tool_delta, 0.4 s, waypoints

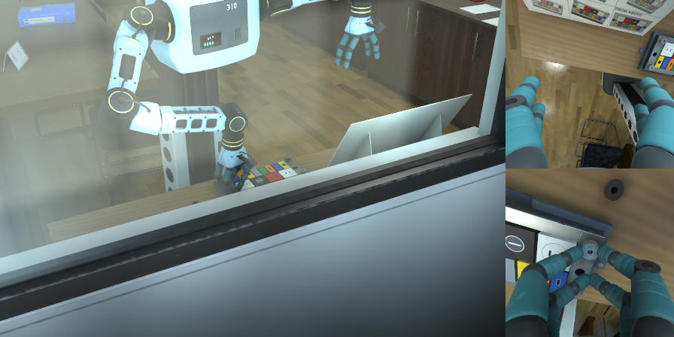R -87 903 1448, -6 100 7, -72 0 -70, 14, tips 18 -14 131, 19 16 131, -19 5 127, -19 -6 127. L 304 628 1722, 0 100 0, -81 0 -59, 112, tips 19 66 131, 19 -66 131, -19 -66 131, -19 66 131. Base. Camera 966, -1 51 86, 100 3 0

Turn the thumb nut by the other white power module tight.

R506487499508500599487t500515494i500477490m500488493r500511494 L500500500500500500500 B500500500
